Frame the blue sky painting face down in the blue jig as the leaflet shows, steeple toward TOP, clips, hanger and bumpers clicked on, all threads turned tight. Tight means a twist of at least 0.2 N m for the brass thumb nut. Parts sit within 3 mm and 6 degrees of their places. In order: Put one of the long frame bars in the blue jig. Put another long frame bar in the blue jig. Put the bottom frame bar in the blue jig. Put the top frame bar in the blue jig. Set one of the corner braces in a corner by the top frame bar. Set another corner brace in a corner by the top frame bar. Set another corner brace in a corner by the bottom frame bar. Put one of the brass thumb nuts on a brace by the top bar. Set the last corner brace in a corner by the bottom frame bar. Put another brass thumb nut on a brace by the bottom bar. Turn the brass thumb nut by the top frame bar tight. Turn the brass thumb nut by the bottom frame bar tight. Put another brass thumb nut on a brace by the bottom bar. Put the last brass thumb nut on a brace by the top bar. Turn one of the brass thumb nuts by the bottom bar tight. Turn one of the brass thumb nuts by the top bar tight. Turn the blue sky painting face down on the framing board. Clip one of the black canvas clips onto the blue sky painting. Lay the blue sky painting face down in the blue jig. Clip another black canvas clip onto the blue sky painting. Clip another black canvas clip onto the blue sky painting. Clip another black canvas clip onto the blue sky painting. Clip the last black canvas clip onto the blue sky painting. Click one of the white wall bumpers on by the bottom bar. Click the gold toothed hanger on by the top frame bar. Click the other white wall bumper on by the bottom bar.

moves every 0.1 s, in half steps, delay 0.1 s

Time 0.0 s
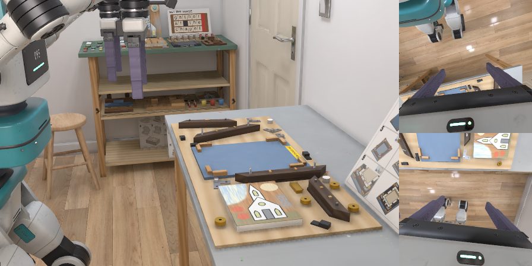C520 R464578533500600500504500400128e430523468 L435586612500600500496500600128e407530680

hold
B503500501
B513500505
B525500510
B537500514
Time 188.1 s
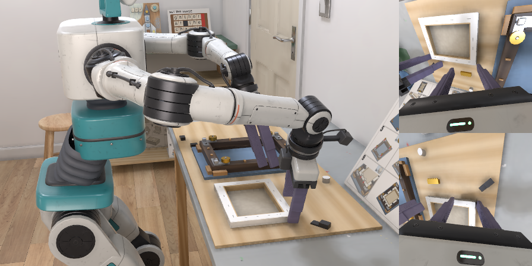C520 R551641498494594534498534406070e489559446 L543628535529591470474537589070e502564627

L456496586507406513468
L449504593506400514500
L445506597503398514500
L442506597500398514500
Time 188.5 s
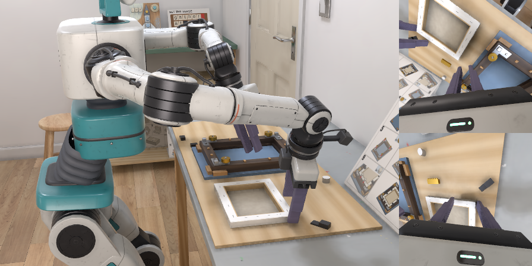C520 R551641498494594534498534406070e489559446 L534625552532594494423530556021e502559631

L439508594497400514500
L438508593495400514500
L438506590492398514500
Re501500501 L438506590490398513500e487508574
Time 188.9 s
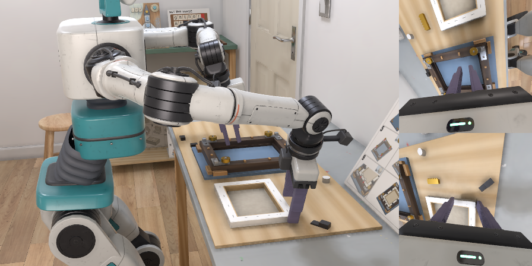C520 R551641498494594534498534406070e489559446 L522626573520597511403522486021e501560640

L438508587490400510500e480494581
L439506586489400506500e470500594
L440506584487398504500e459510602
L442506583486398503500e448516605
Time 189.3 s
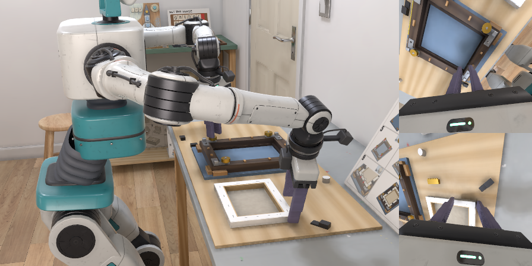C520 R551641498494594534498534406070e489559446 L508627592505599512439512422021e497561659

L445508580486400500500e435512607
R500500500 L447512577489408497500e427514599
Re499504499 L464520554493434499500e444516566
L482528527497466500500
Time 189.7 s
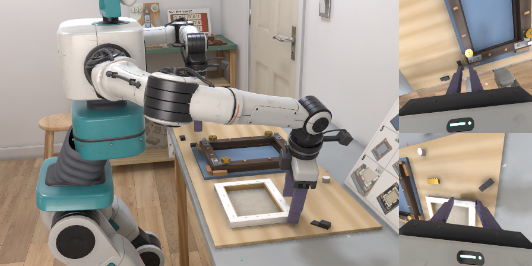C520 R551641498494594534498534406070e489559446 L497629610501600502508502400021e483564682

L494528509501488501500
L499520501
L500510500500500500500
hold
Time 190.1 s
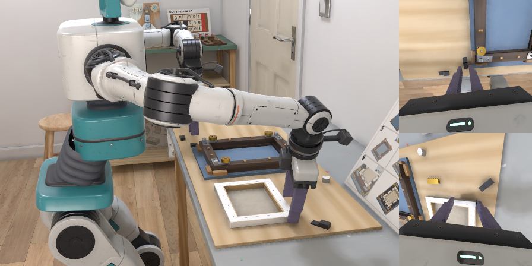C520 R551641498494594534498534406070e488559446 L494634613500600501524501403021e479567686

hold
hold
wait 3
R501500496 L500514500
R501500493 L501528499
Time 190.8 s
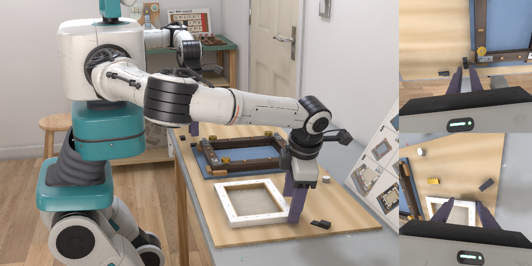C520 R551641498494594534498534406070e489559446 L494635613501600500524500403021e479567686

R501500493 L500536497499500501500
R501500493 L499538499
L499532501
L500520500500500500479
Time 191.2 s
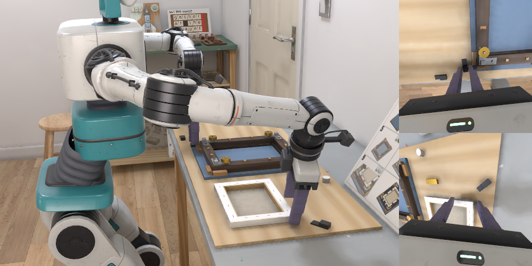C520 R552641496494594534498534406070e488560446 L494643613500600500524500403021e479571686

L500512500
hold
hold
hold
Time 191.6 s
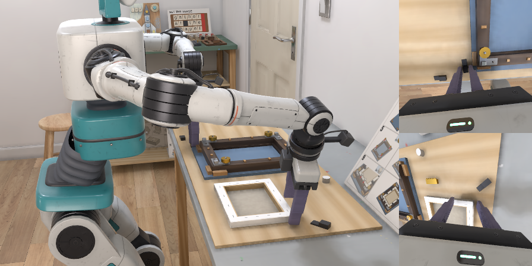C520 R552641496494594534498534406070e488560446 L494643612500600498524498403016e478572687

hold
R500496500
R500482500
R500462500
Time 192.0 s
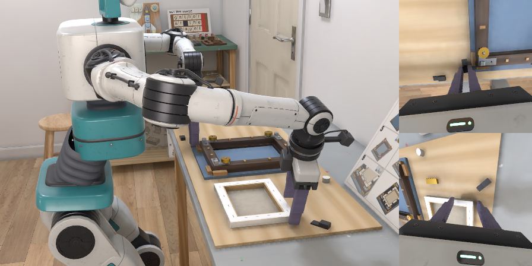C520 R551640496494594534498534406070e488560445 L494643612500600499524499403015e478572686

R499444504
R496434507500506500497
R483450514492536500500
R472472523482568502500
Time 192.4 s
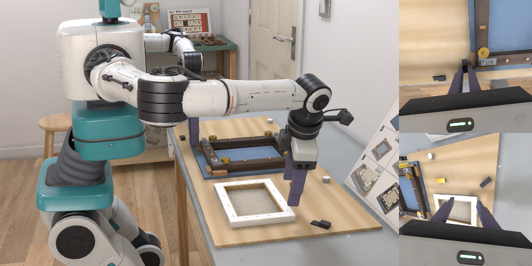C520 R551628497496594533493533406070e486559444 L494643612500600499524499403015e478572686

R464492532479584505500e476498490
R459504533480588506500
R455510535482588510500
R451510536483590514500
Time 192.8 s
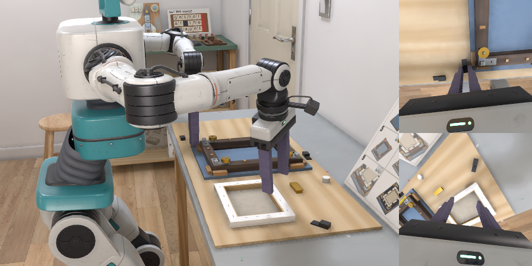C520 R542627504509598515437518424069e481558442 L494643612500600499524499403015e478572686

R450514535486592517500
R451520533488590519500e549472530
R465528525493564516500
R485532513499528507500
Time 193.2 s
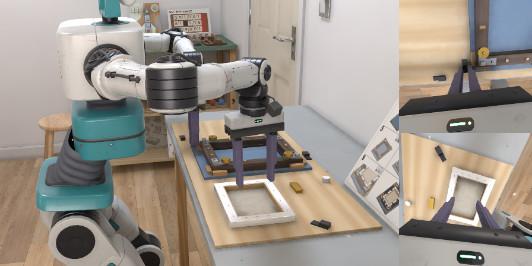C520 R531630511502600500403502477067e490554447 L494643612500600499524499403015e478572686

R494530503
R500522500500500500500
R501514501
hold
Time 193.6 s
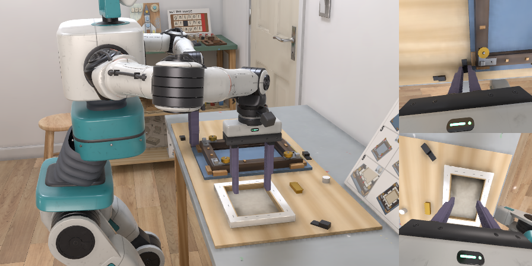C520 R530636512500600500401500484067e492554448 L494643612500600499524499403015e478572686

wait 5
L500512506503500500510
L500512506503500500506
hold
hold
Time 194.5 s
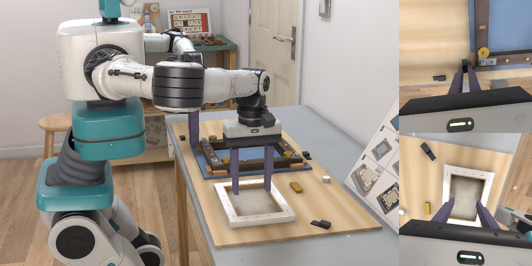C520 R530636512500600500401500484067e492554448 L494643612500600499524499403015e478572687

hold
hold
R501504501 L500508500
R501512504 L500492500
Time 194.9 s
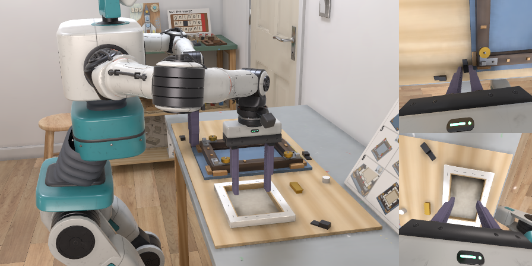C520 R530636512500600500401500484067e492554448 L494643613500600499524499403020e478572687

R503522506 L500474500
R501528504 L500454500
R500528503500502500500 L500450500
R501524501 L500462500
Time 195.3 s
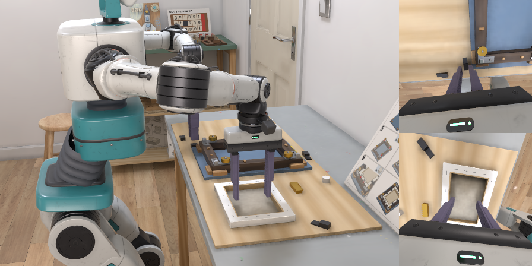C520 R531641513500600500401500484067e494555449 L494637613500600500524500403021e478570687

R500516500500500500518 L500478500
R500508500 L500490500
hold
hold
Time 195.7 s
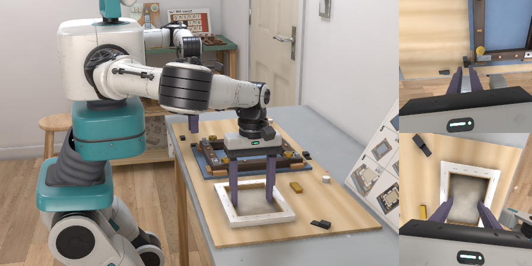C520 R531644513500600500401500484082e495556450 L494632613500600500524500403021e479566686

hold
hold
R501482501 L500518500
R501460501 L501534499
R500434506 L501546499
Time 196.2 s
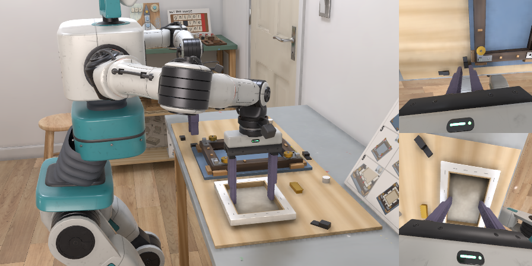C520 R531641513500600500401500484082e495556450 L494635613500600500524500403021e479567686

R502422516500504500500 L501550499e501520493
R504440545499528501500 L501540499
R505468578499554501500e560456556 L500526500500502500500
R507488605500568500500e575456578 L500516500
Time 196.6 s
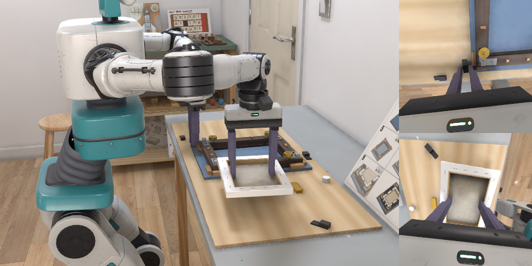C520 R531628520500600500400500499082e496551452 L494643612500600500524500403020e479572686

R509498617500574500500e578464592
R509502623501576501500e572472604 L500514500501500501500
R509500623503578500500e561474609
R509498623501578499500
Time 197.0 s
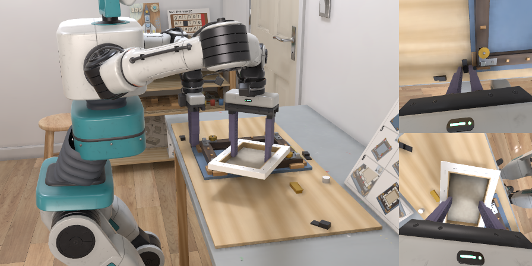C520 R533627545499600500415500552082e513542472 L494643612500600500523500403020e478572686

R510500621501576499500
R510502621501576499500
R510500616501572499500
R509504595501558499500
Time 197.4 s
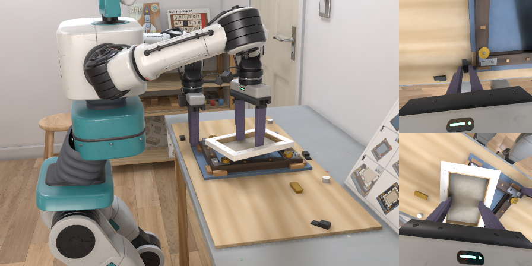C520 R535627572500600499457500590082e523539498 L494643612500600500523500403020e479572686

R508508569503544500500
R506512537503524500500
R503512511501508499500 L499514499501500501480
hold
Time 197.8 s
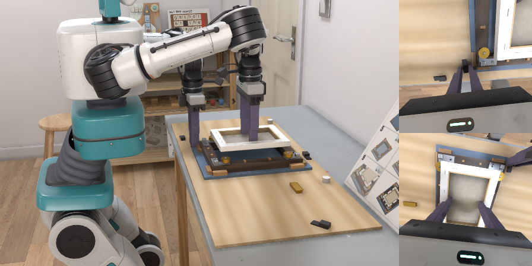C520 R536629584500600500483500599082e525540513 L494643612500600500523500403020e478572686

hold
hold
hold
hold
L499512504503500503506
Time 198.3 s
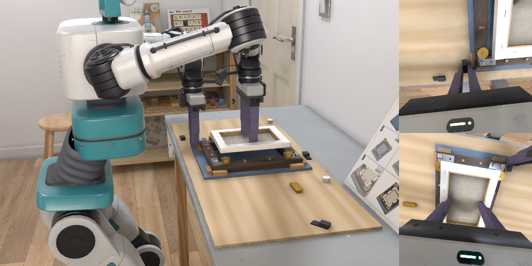C520 R536630584500600500483500599082e525540513 L494643612500600499523499403015e479572686

hold
hold
hold
hold
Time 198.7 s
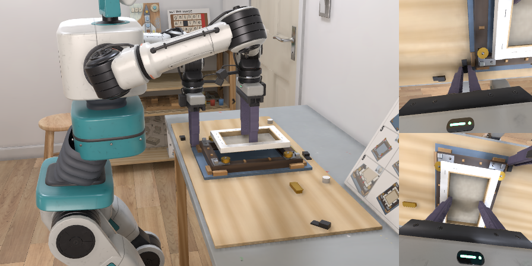C520 R536630584500600500483500599082e525540513 L494643612500600499523499403017e479572686

hold
R501502501 L500504500
R501506501 L500488500
R500508500 L499468499
R500508500 L499450499
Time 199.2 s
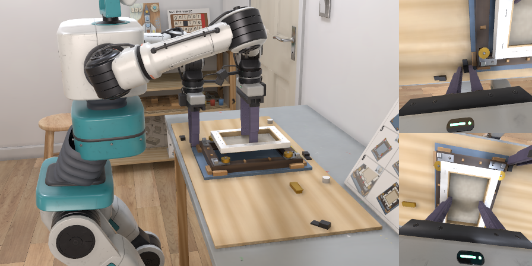C520 R536630584500600500483500599082e525540513 L494643613499600500523500403021e479571686

R500510500 L500452500
R500512500501500501500 L500466500
R499512499503500503500 L500482500
R497512500504500504500
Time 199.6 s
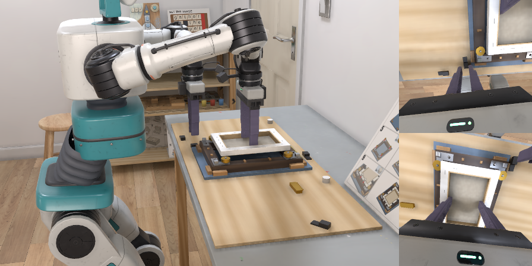C520 R536632584500600500483500599082e526542513 L494633612499600500523500403021e479567686

R497512500504500504500
R499510501
R501508499501500501500e500500500
R506504497
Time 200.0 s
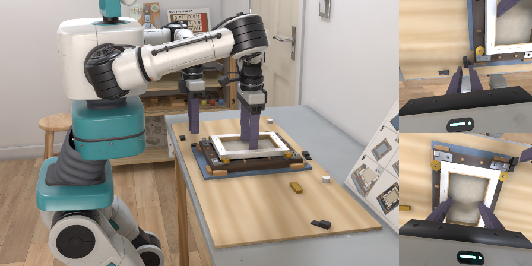C520 R535635584497600503483497599082e526544512 L494632612499600500523500403021e479566686

R507500496 L500500500
R504500499
R504504499
R504508499
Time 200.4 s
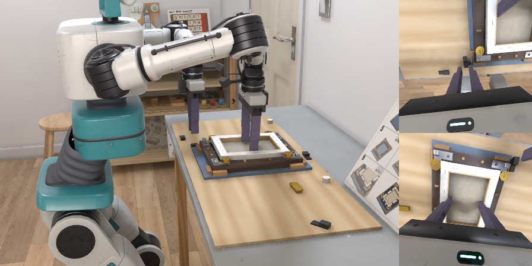C520 R536636584497600504483496598082e526544512 L494632612499600500523500403021e479566686

R503512500497500497500
R503512500494500494500
R501508501494500494500
hold
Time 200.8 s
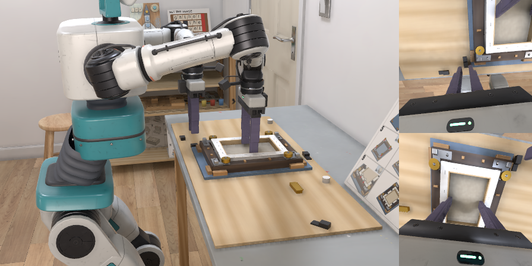C520 R536638584498600502483498599082e526544513 L494632612499600500523500403021e479566686

hold
hold
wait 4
R501504499
R501510499
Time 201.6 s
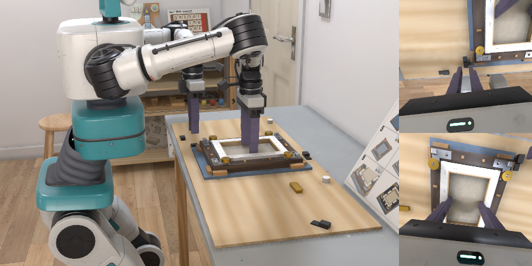C520 R536638584499600500483500599082e526544514 L494632612499600500523500403021e479566686

R500514500
R500512500
hold
hold
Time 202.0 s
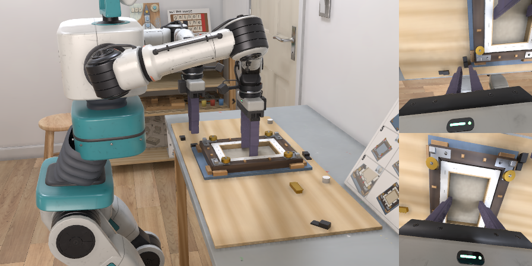C520 R536640584500600500483500599082e526545515 L494632612499600500523500403021e479566686

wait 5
R501502501500500500490
R501502501500500500490
R500502500501500499490
hold
R500500500500500500497
